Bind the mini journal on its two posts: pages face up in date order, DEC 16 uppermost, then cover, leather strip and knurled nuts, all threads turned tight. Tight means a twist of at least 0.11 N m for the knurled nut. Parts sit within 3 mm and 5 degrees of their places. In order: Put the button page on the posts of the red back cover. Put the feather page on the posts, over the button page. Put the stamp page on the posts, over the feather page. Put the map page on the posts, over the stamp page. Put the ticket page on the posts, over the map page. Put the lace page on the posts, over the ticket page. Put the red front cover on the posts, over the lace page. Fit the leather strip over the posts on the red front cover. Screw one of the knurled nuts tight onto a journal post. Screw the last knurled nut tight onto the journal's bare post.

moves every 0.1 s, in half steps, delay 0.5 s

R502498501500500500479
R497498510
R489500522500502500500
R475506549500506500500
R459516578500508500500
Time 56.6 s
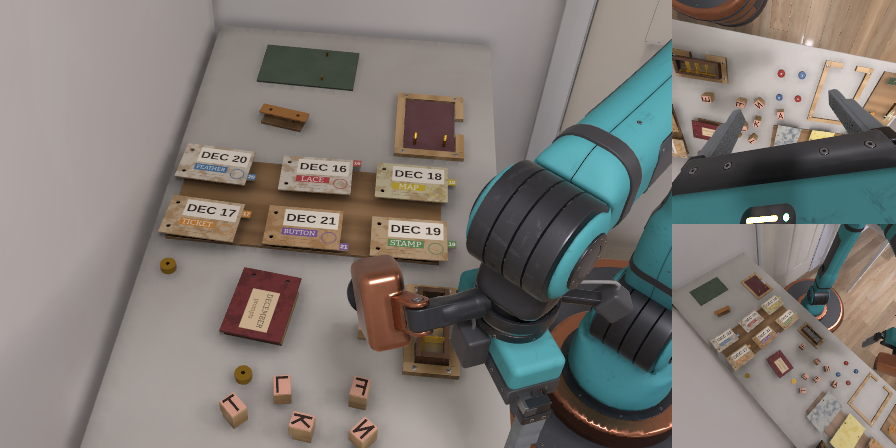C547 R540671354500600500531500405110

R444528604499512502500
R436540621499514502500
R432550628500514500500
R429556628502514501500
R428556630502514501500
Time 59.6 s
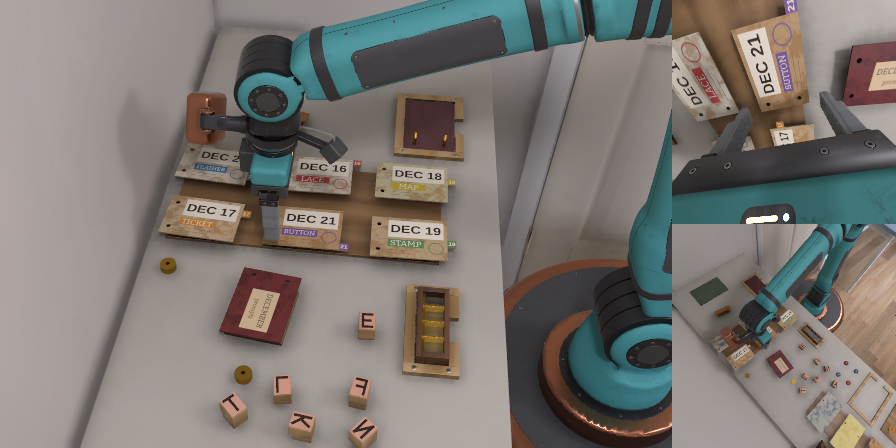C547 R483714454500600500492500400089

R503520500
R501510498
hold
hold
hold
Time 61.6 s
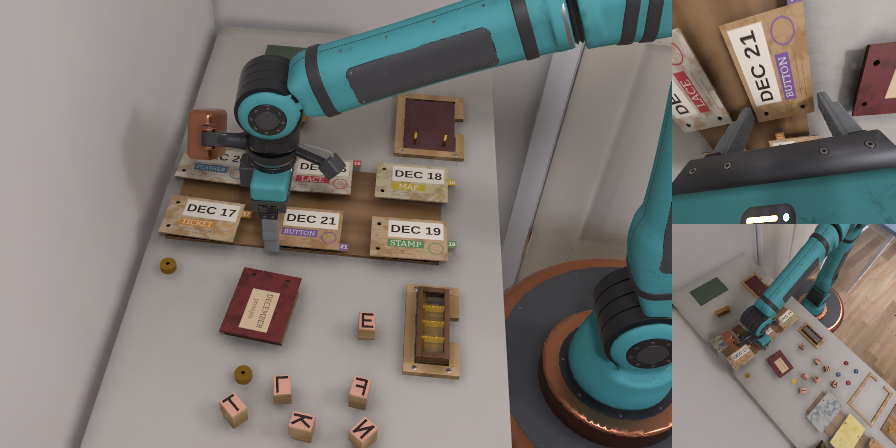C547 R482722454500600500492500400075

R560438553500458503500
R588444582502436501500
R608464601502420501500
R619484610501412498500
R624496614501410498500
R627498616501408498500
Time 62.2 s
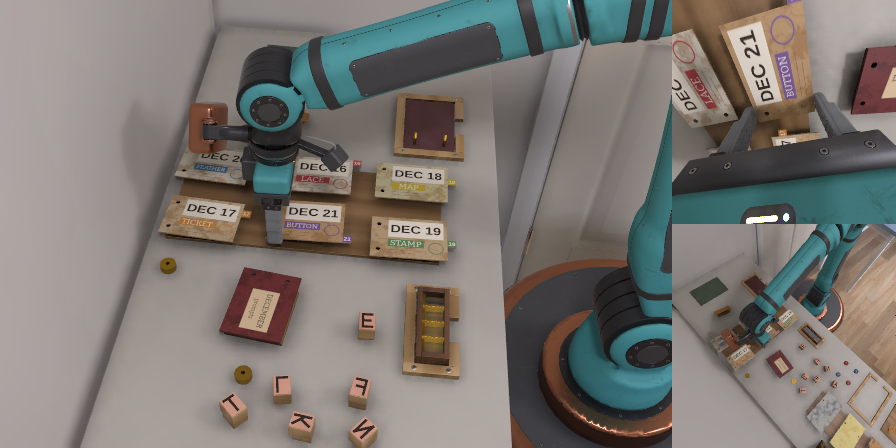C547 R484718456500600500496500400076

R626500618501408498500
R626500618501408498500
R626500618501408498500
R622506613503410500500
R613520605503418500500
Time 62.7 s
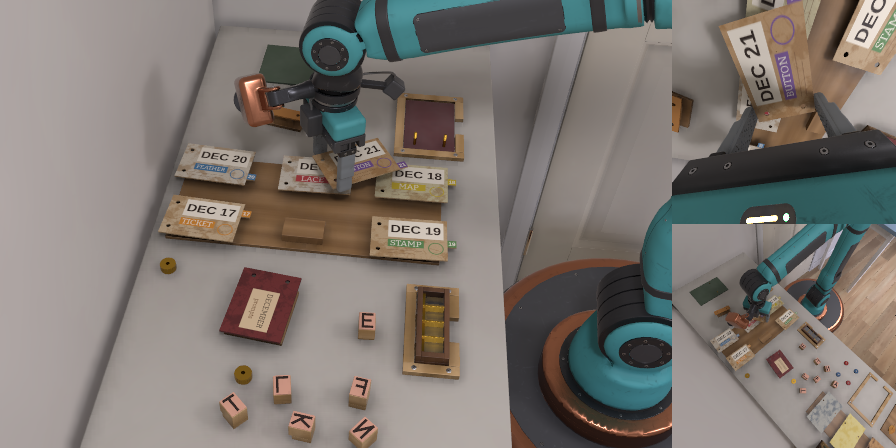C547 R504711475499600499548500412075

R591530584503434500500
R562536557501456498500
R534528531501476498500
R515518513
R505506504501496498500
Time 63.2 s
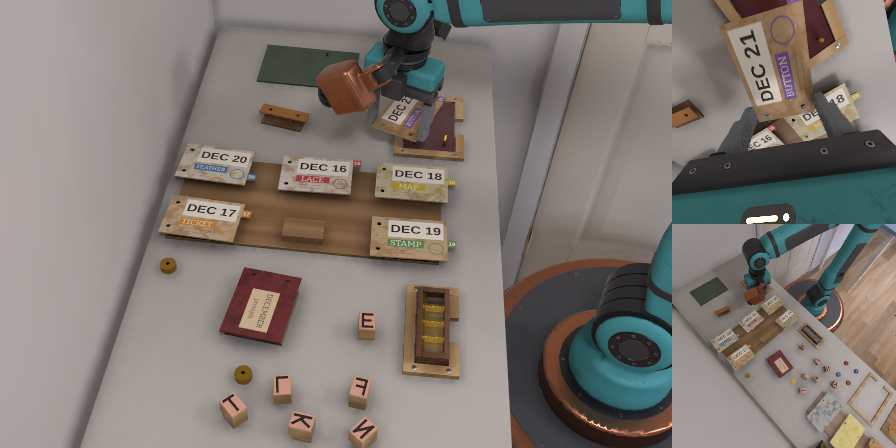C547 R530711500499600499592500461075

R502500501
hold
hold
R500498482500502500500
R497500466
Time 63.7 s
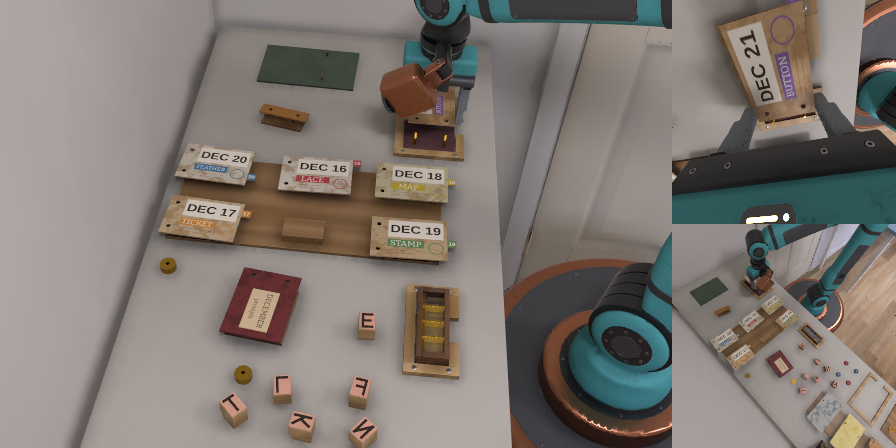C547 R542717512500600500600500492075

R498500459
R499502467
R501504483
R501506493
R501508498
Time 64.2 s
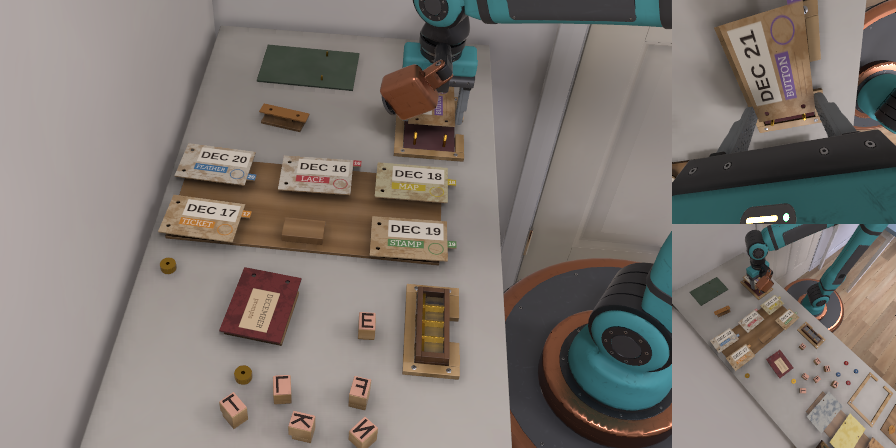C547 R542718511500600500600500492075

R500512500
R501518498
R501524498
R503524500
R502520501
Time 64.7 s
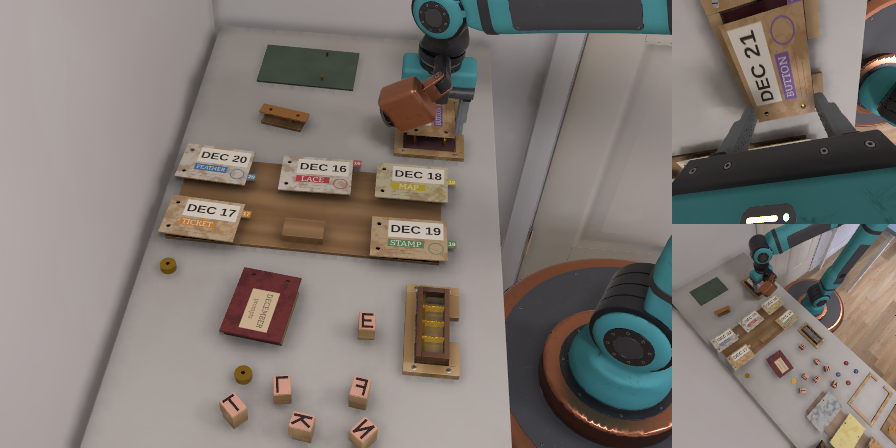C547 R542719506500600500600500492075

R503512500
hold
hold
hold
R502498501500502500514
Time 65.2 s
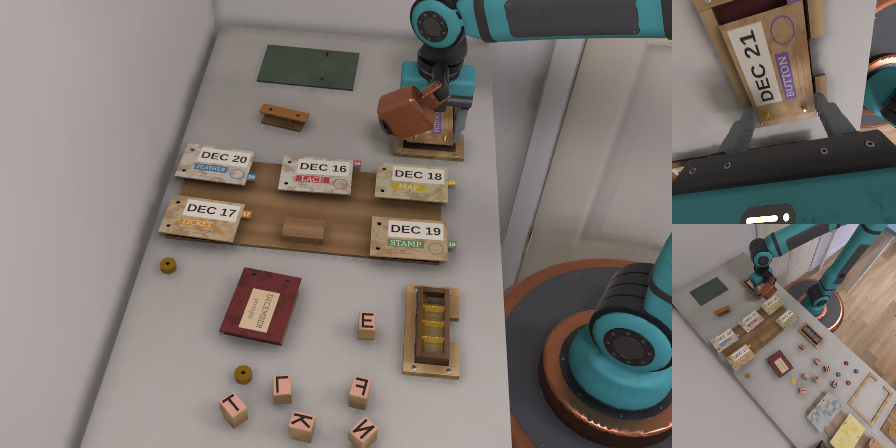C547 R542723506500600500600500492075

hold
hold
hold
R500486497
R497468497
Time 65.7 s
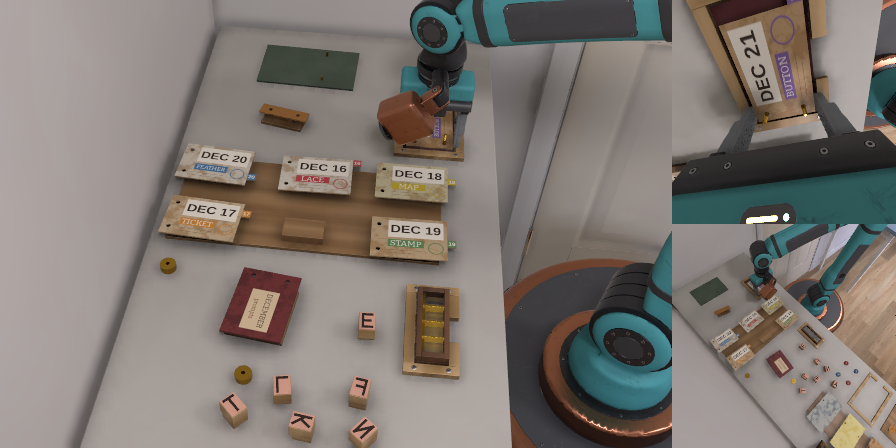C547 R542725506500600500600500492075

R480444493501512506500
R451426487499530510500
R409428478500552516500
R372448469498572522500
R346474463495584525500
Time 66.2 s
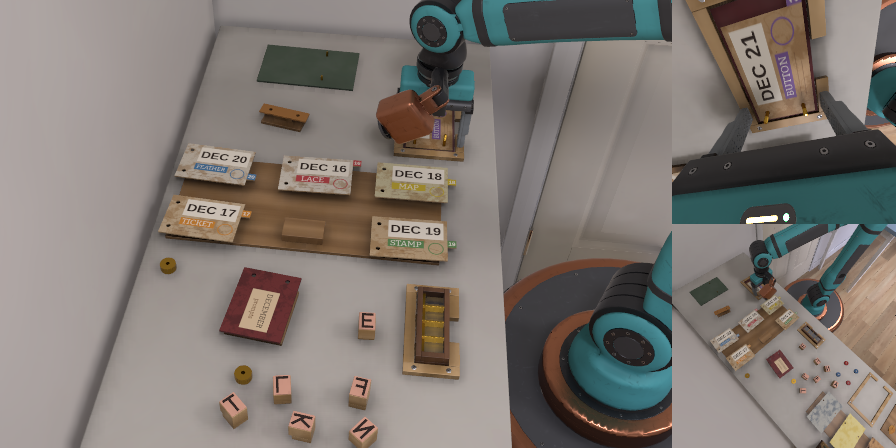C547 R542724506500600500600500491089

R336490459491592529500
R332496458487594531500
R332498458486594532500
R332500458482592531500
R332504458478592526500
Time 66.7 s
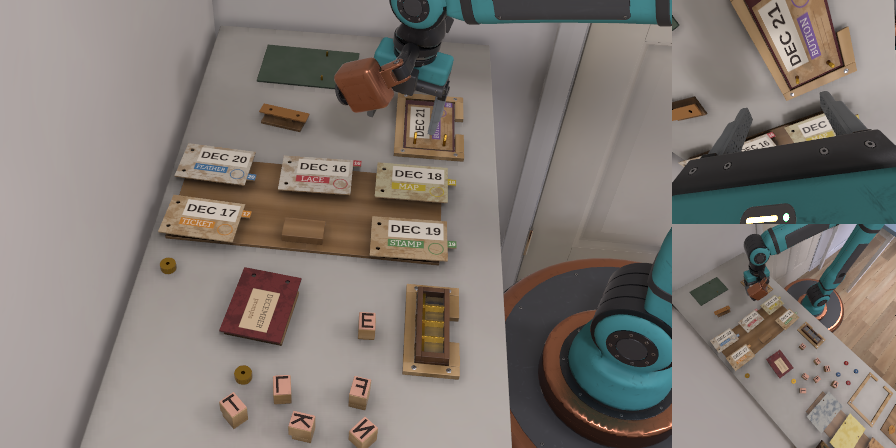C547 R526711502492600501592508462089

R336510459475590521500
R342514459473588514500
R365514462477576509500
R397510471482558506500
R437506481489536504500
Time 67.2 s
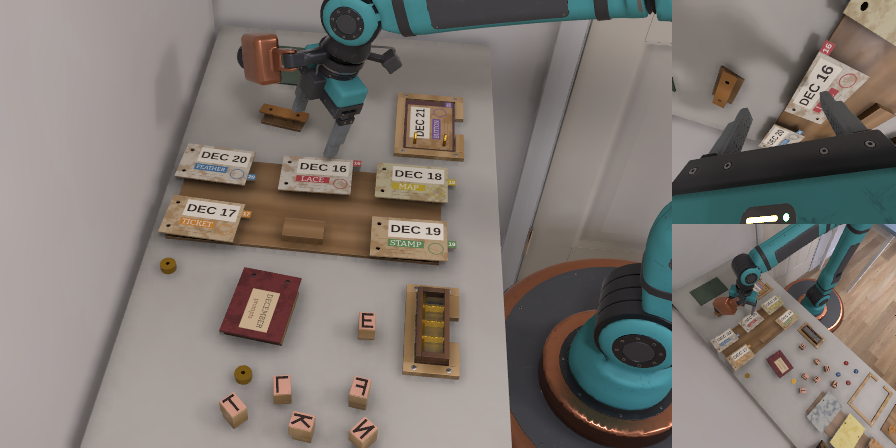C547 R491711493473596504545516412089

R469500490
R490498497497506503500
hold
hold
R503498500
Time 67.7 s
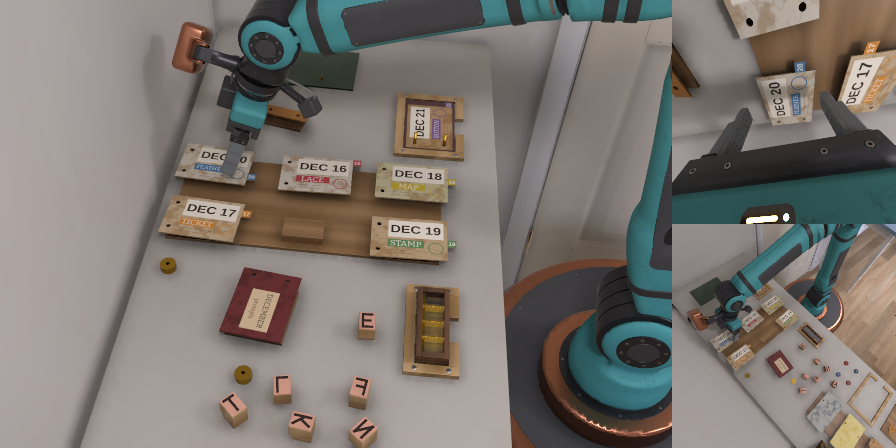C547 R462714486469595505491502400089

R503502500
R503516500500502500500
R502534501
R502542501
R502538501
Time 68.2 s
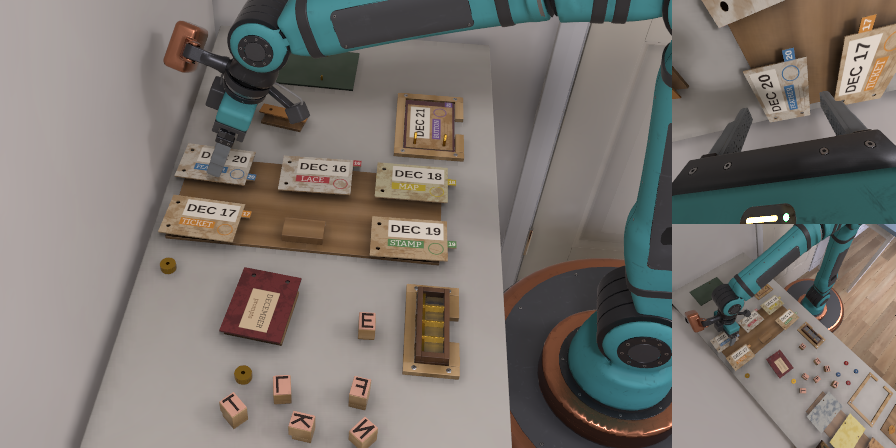C547 R460714485468594504486500401089

R503522500
hold
hold
hold
R503498500500500500480
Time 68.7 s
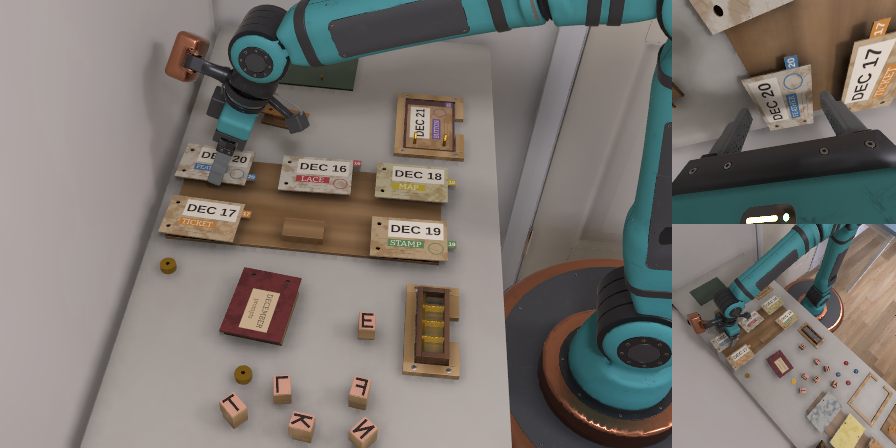C547 R460720486468595505485500401089

hold
hold
hold
R504494498
R507478501500498500500
R517460504500492500490
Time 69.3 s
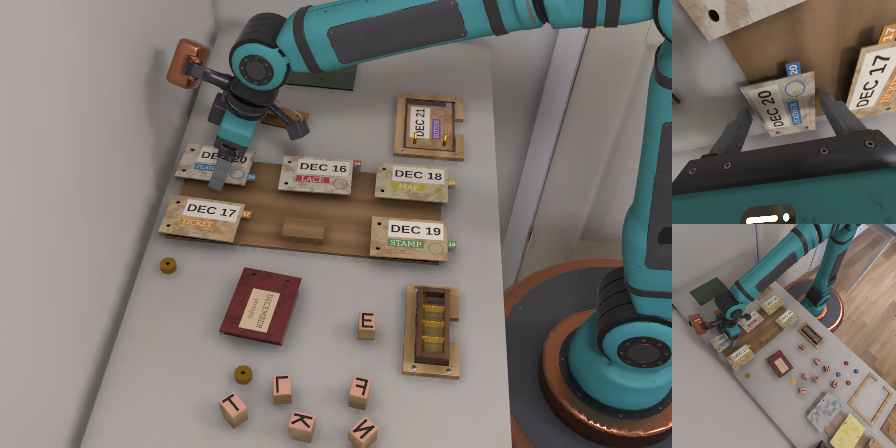C547 R460722486468595505485500401086

R544440516500476500500
R576434527500458500500
R610446540500438500500
R632468548500426500500
R644488553500418500500
R648496556500416500500
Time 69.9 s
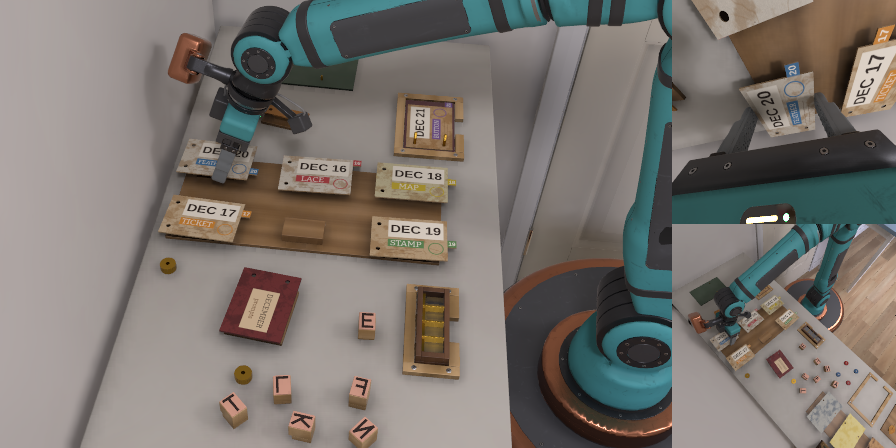C547 R461718486468595504487500401075

R651498556500414500500
R653500557500414500500
R654500556501414498500
R656500557501414498500
R654500559500414497500
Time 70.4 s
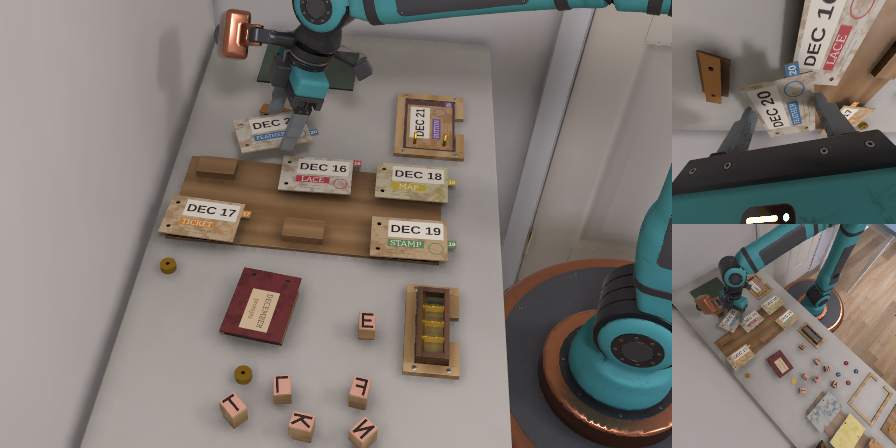C547 R484711495469594489534500406075

R654504559500416497500
R641516556500422497500
R624530549503432497500
R591538534501452496500
R556536521501470496500
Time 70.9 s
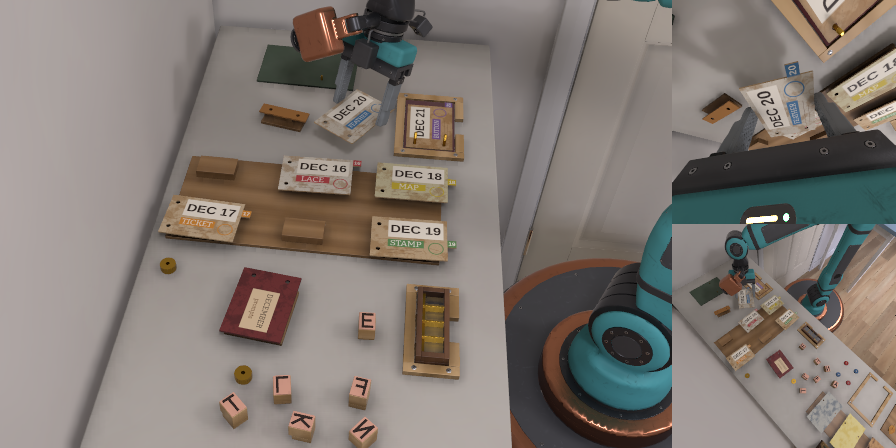C547 R516711507480594473582501443075

R526522509
R510512503501494498500
hold
hold
hold
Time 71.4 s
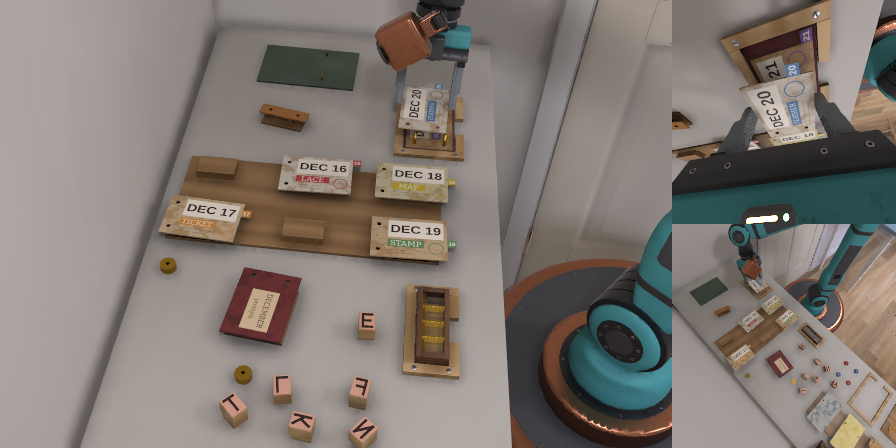C547 R541715517495594467599501488075

R500500500
R500506500
R500510500
R503514500
R503518500
R504520498
R501520498
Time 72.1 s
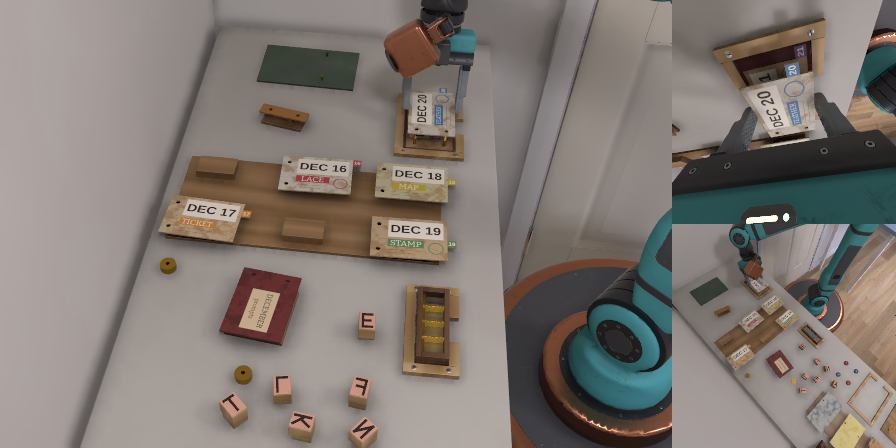C547 R543718518497595467600500492075

R501516498
R501510498
hold
hold
hold
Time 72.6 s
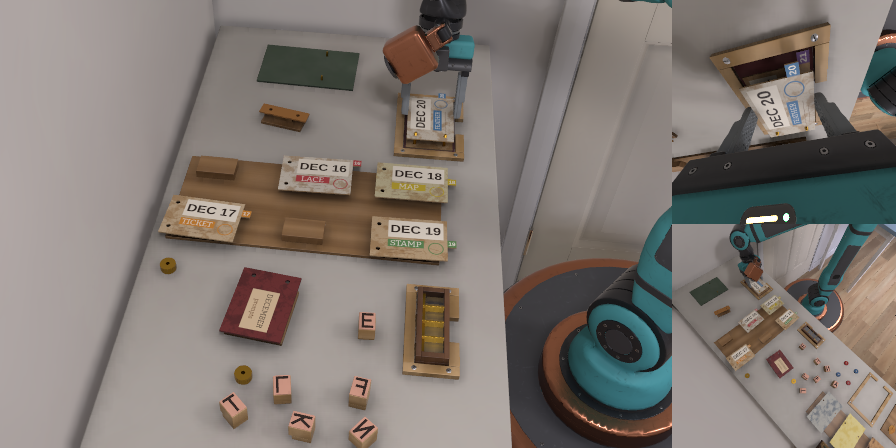C547 R543721518497595467600500492075

R503498500500500500514
hold
hold
hold
R493490499
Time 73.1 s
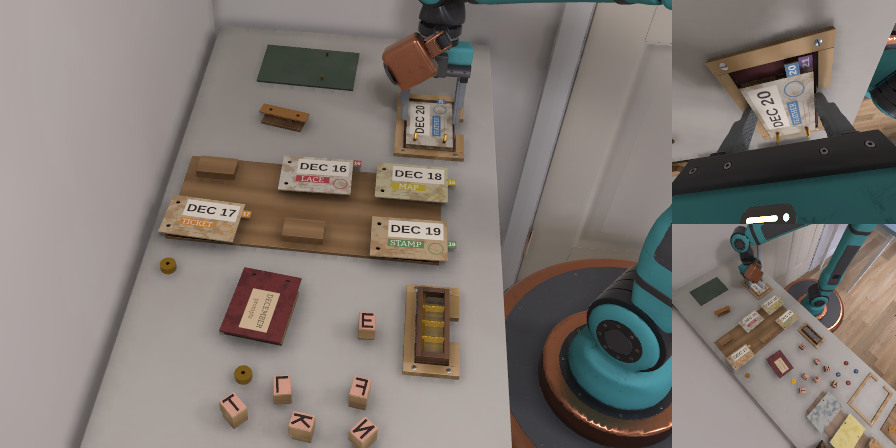C547 R543724518497595468600500492075

R493472496502502501500
R489450483504512498500
R481424461508526496500
R477428428513544490500
R468448401518562484500
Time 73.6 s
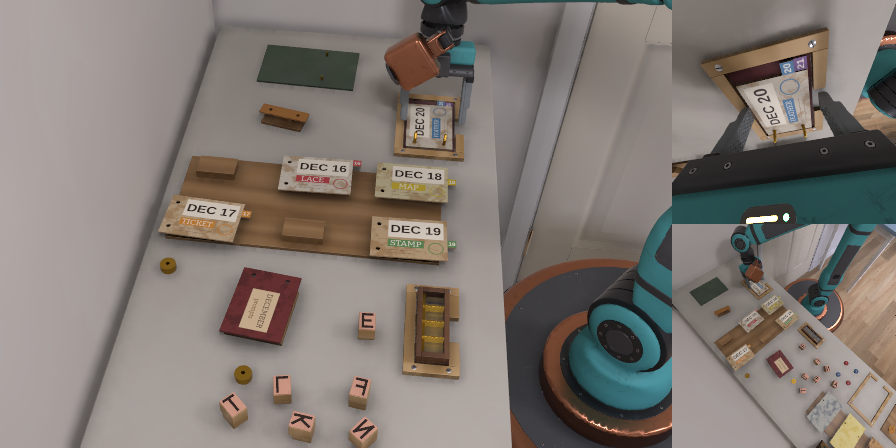C547 R544724518498594467600499492086

R461470381521576481500
R460488373523582482500
R459496372523584485500
R459500374523582488500
R459502374523582491500
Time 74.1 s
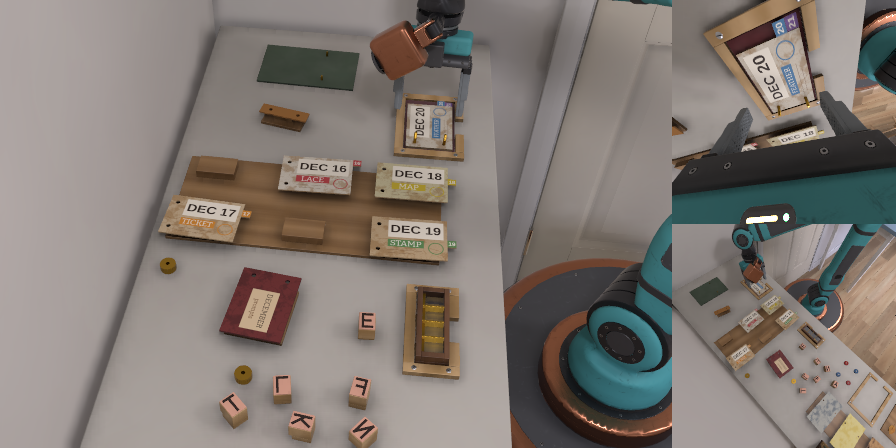C547 R540713511498596473597495476089

R457504373521584494500
R457508368515586497500
R455512366508586499500
R459516369503584500500
R466514391500570500500
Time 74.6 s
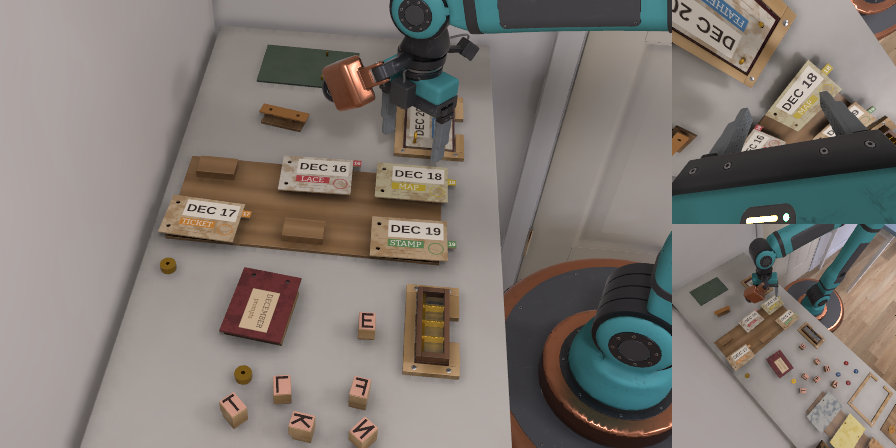C547 R532711486500600490566493426089

R474512419500552500500
R484506453499530502500
hold
hold
hold
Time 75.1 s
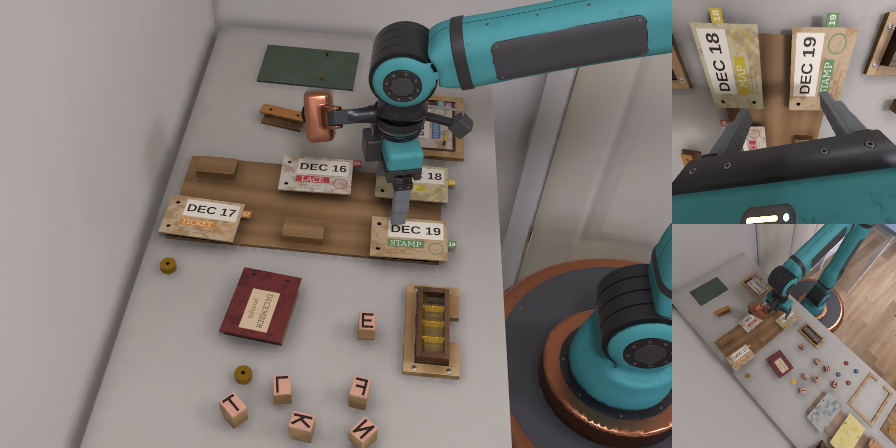C547 R523713459500600500512500401089

hold
hold
hold
hold
hold
R503510497
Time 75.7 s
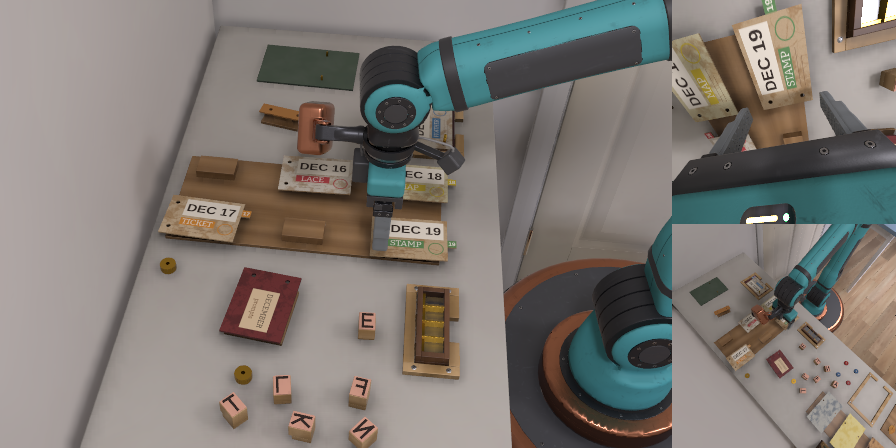C547 R520715451500600500493500400089

R504522495
R504532495
R503534497
R503528500
R503520500
R502510501500500500500
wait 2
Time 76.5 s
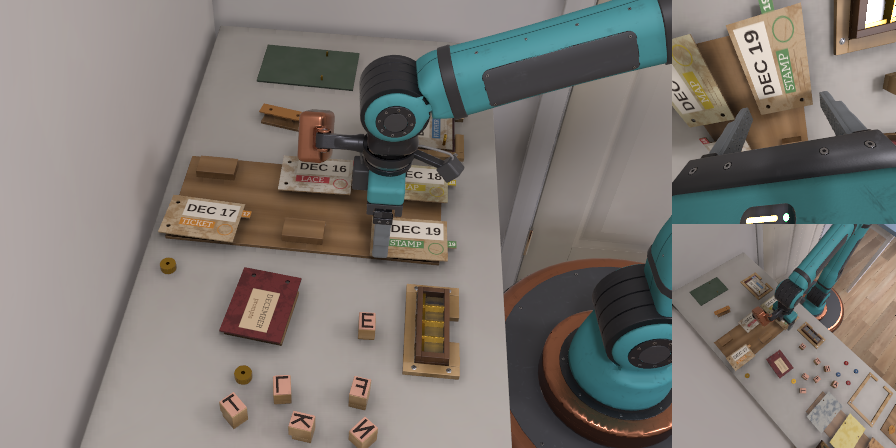C547 R520718450500600500494500400089

hold
R503498500500500500481
hold
hold
hold
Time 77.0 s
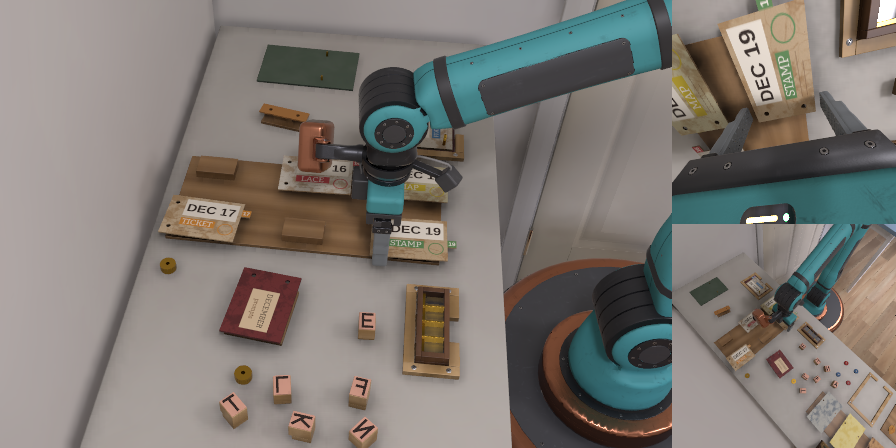C547 R520722450500600500494500400089

R502494501
R503480505500496500500
R508462515500488500490
R518444541500466500500
R529436571500444500500
R539450600500420500500
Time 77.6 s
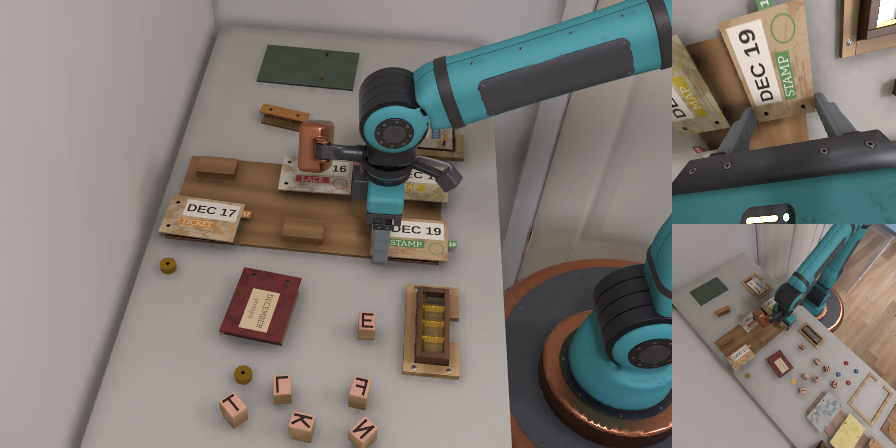C547 R520722450500600500494500400076

R547470618500406500500
R551488626502398501500
R553496627503398500500
R553500627503398500500
R553502627503400500500
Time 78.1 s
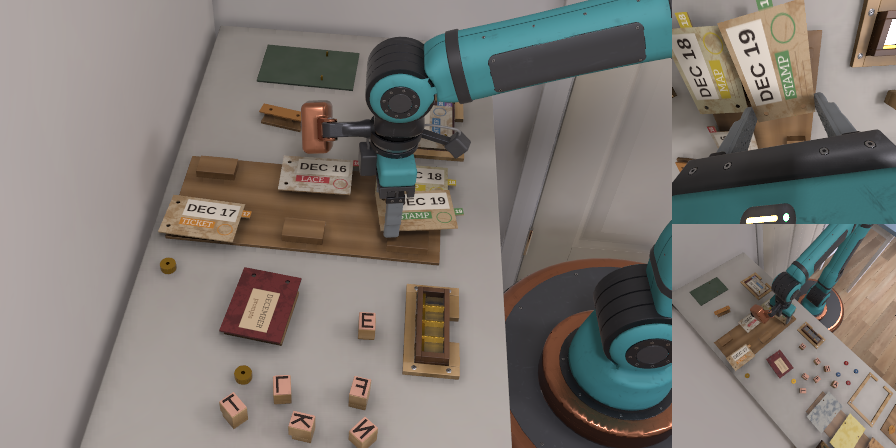C547 R523713457500600499515499401076

R549508625501400498500
R549520616501406498500
R542532600501420498500
R531538573501444498500
R518532544503468500500
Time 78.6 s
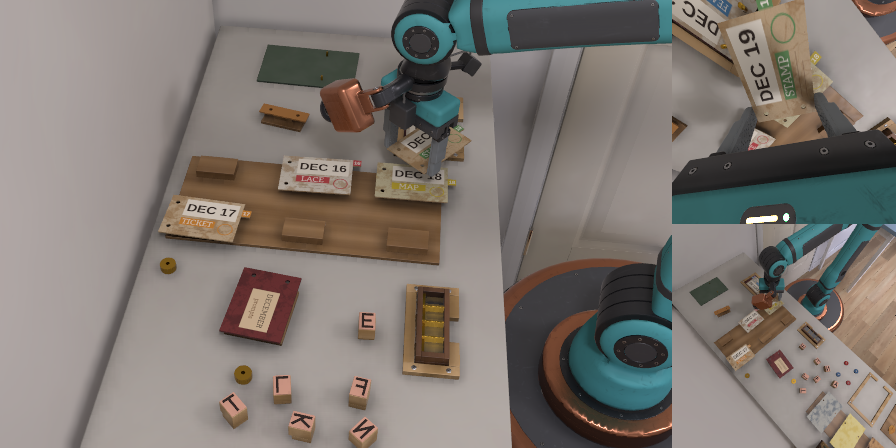C547 R533711483499600499576500435075

R509520518503486500500
hold
R502500501500498500500
hold
R502498501
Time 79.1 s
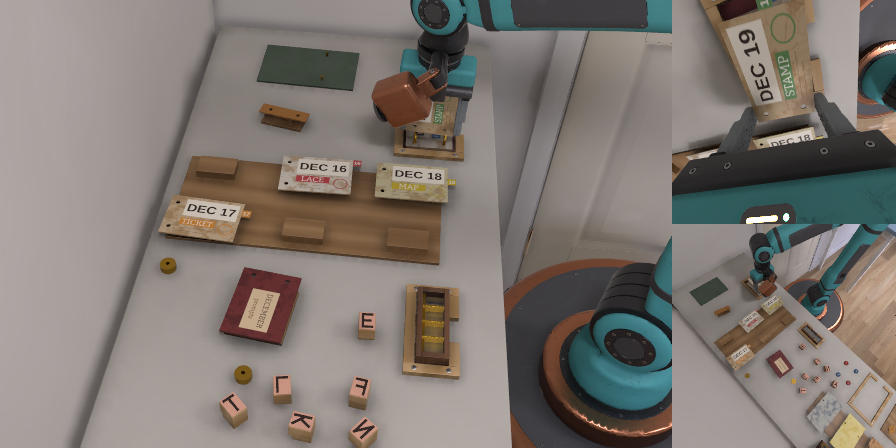C547 R541716504500600499599500488075

hold
R503502497
R503506497500498500500
R503510497
R501514498
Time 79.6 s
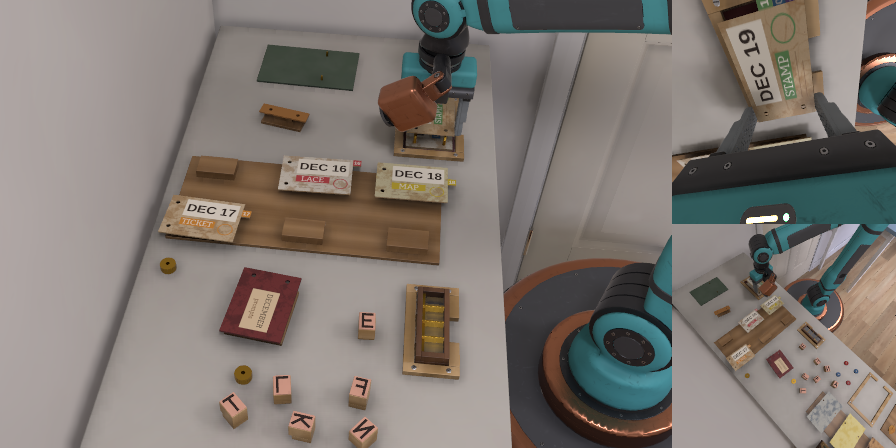C547 R542718506500600500600500492075

R501518498
R503522500
R503522500
R502518501
R500512500
hold
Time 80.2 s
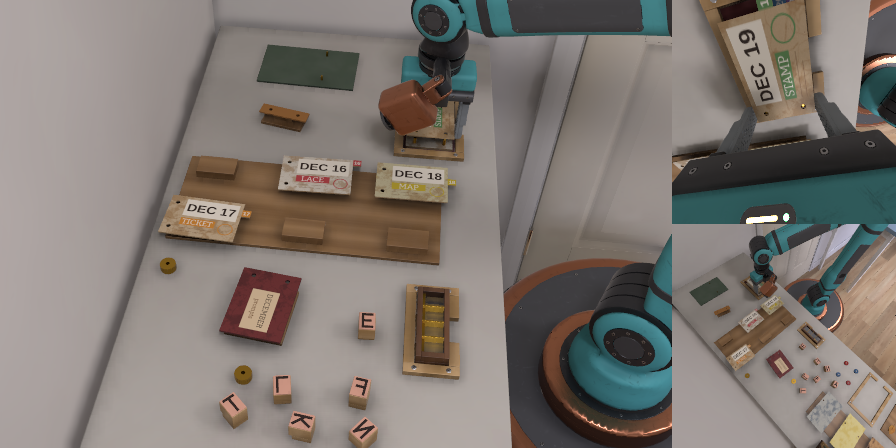C547 R542720505500600500600500493075

hold
R503500500500500500514
hold
R503498500
R501486498
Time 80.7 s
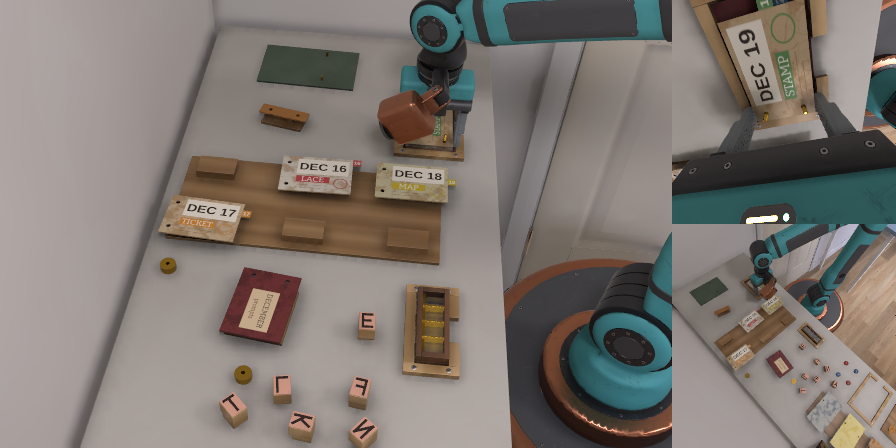C547 R542724505500600500600500493075

R501468498500502500500
R495446491500516500500
R488428480500534500500
R475434464500562500500
R466450451500586500500
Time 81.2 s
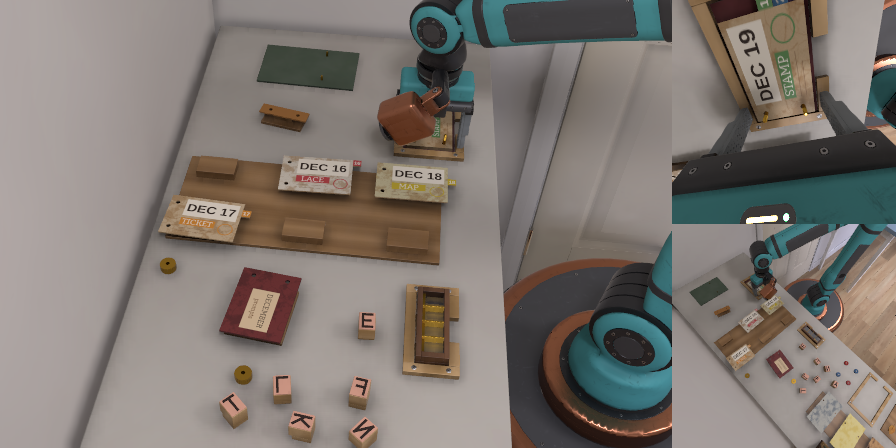C547 R542725505500600500600500493090

R458472438500604500500
R454488433500612500500
R453498432500616503500
R453504432500616503500
R453510435500612503500
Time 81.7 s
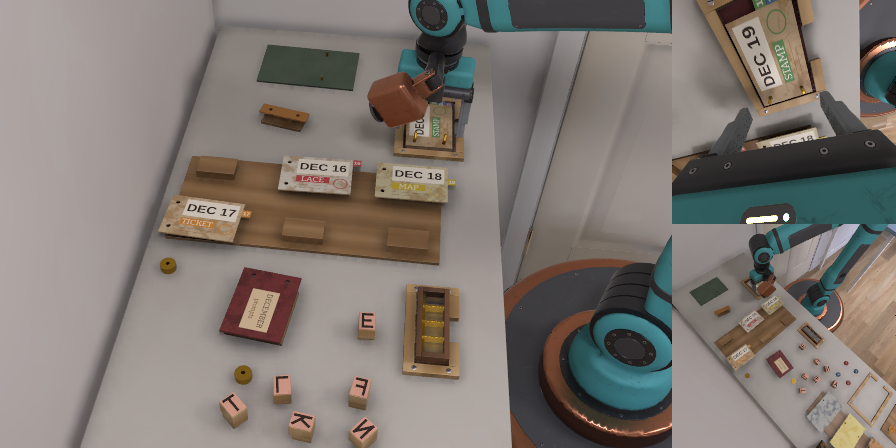C547 R540715503500600500597500477089

R456514437499606502500
R464514449499588502500
R475512461499566502500
R487506478500538500500
R495502491500518500500
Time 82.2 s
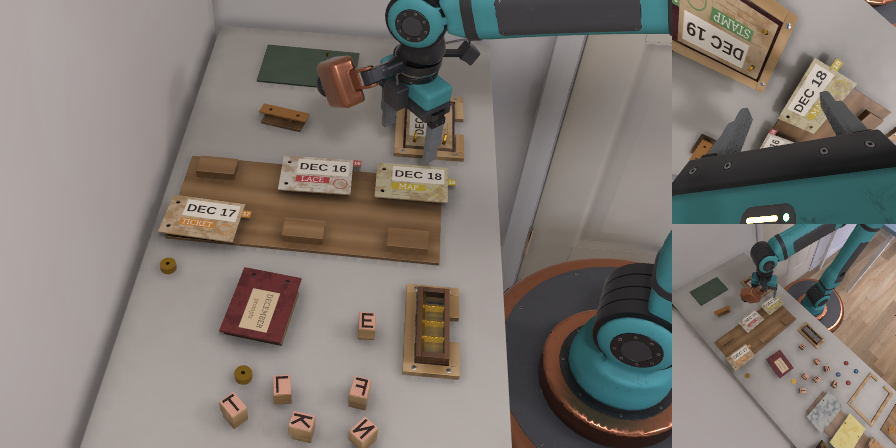C547 R530712489500600500552500415089

hold
R501498498
hold
hold
R503516500
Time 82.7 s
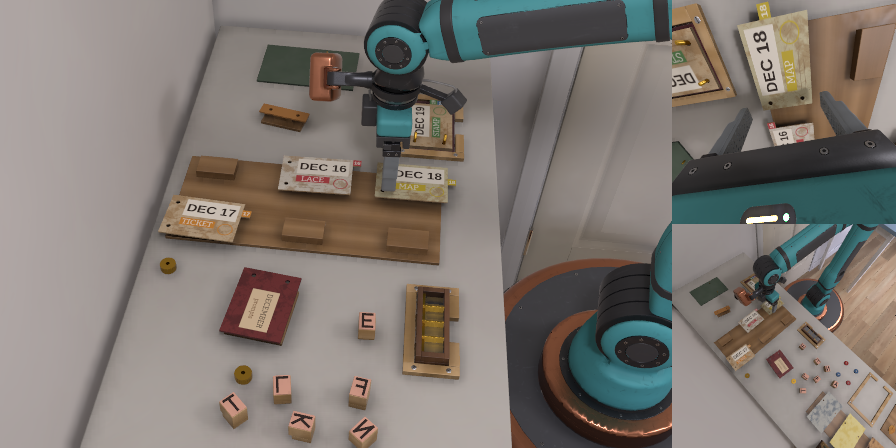C547 R523715479500600500495500400089

R503532500500502500500
R503542500
R503536500
R503522500
hold
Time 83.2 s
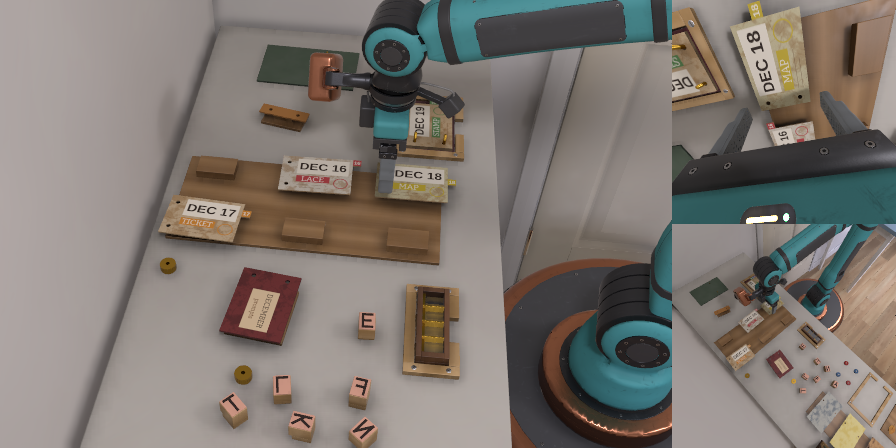C547 R523715479500600500493500400089

hold
hold
R503498500500500500480
hold
hold
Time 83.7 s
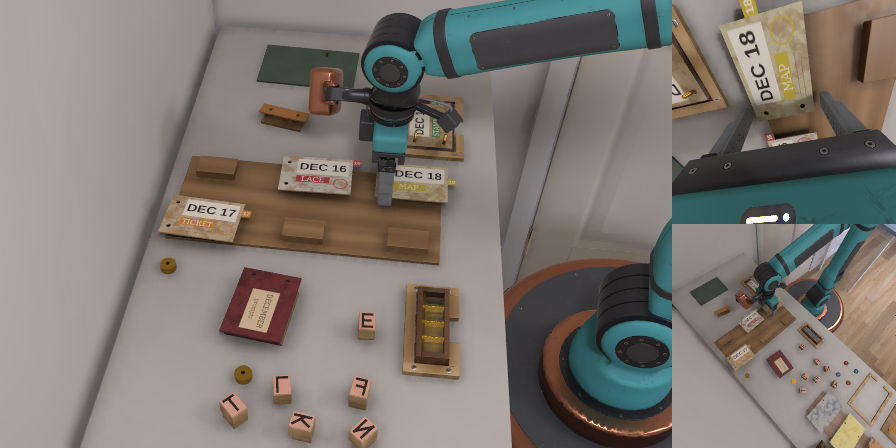C547 R523722479500600500492500400089

hold
R503494500
R503480503500496500500
R506464508500488500490
R515446520500466500500
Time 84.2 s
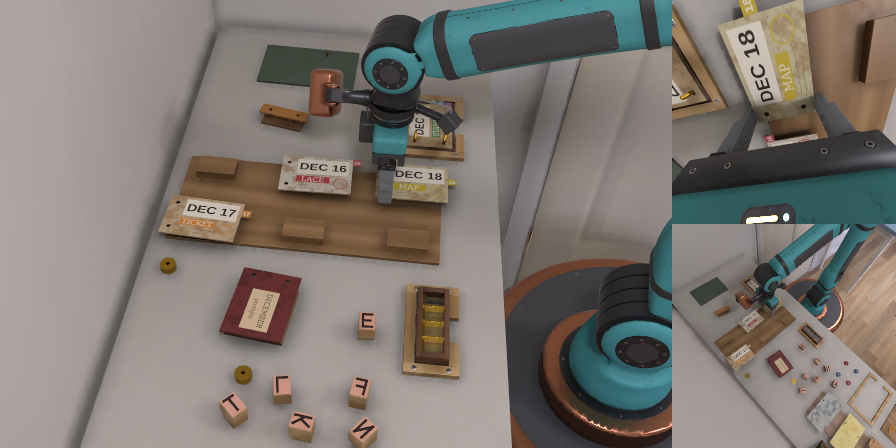C547 R523722479500600500492500400076

R527438533500442500500
R538450548500416500500
R546468560500398500500
R549488567500388500500
R552496569500382500500
R552500569500382500500
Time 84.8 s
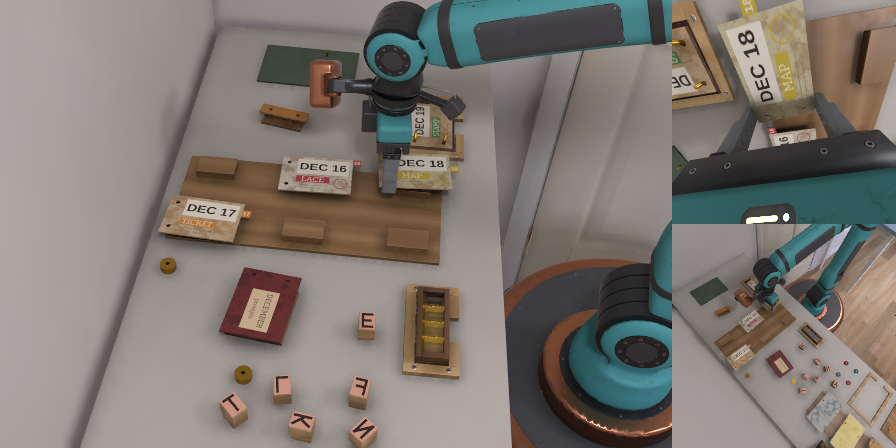C547 R524716481500600500503500400076

R552504569500384500500
R547516563501394498500
R540530552501410498500
R527536536501436498500
R518532523500462500500
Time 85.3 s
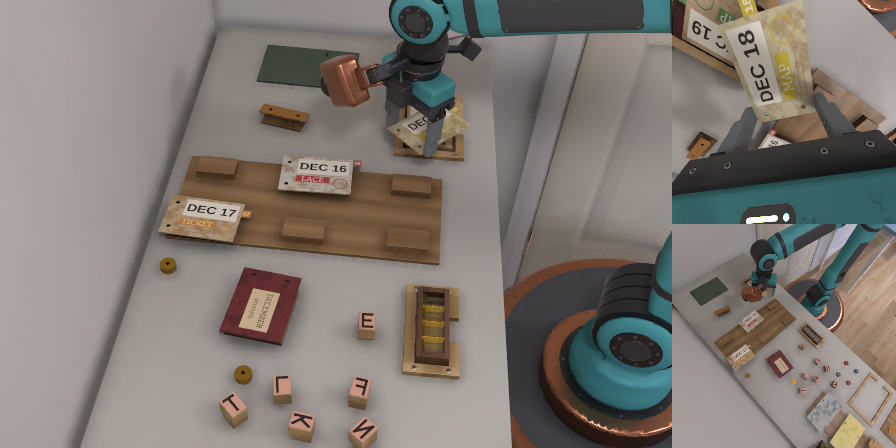C547 R533711493500600500570500429075

R508520509500482500500
hold
R503502500
hold
hold
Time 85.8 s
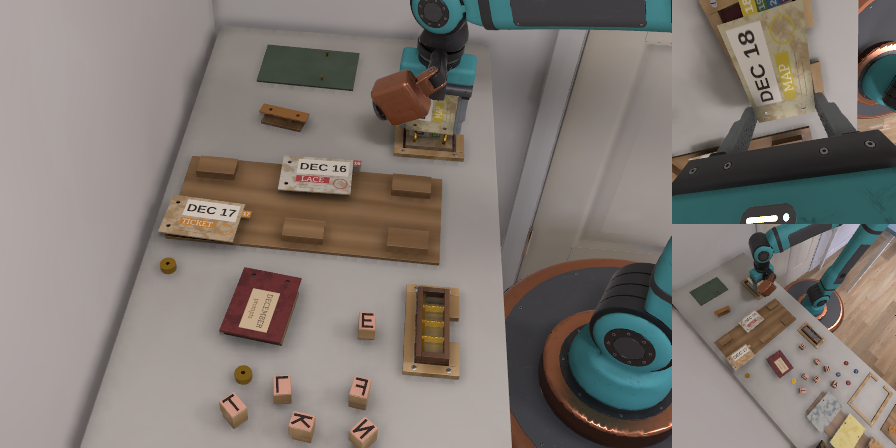C547 R541716505500600500599500487075

R501500498
R501504498502502501500
R501510498
R503514500
R503518500
R502520501
R502520501
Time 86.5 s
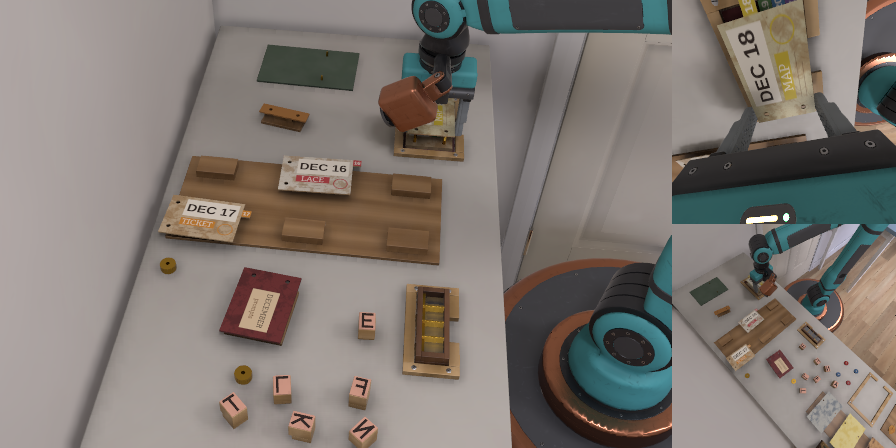C547 R542718505500600499600500492075

R500516500
hold
R501502498
hold
R503498500
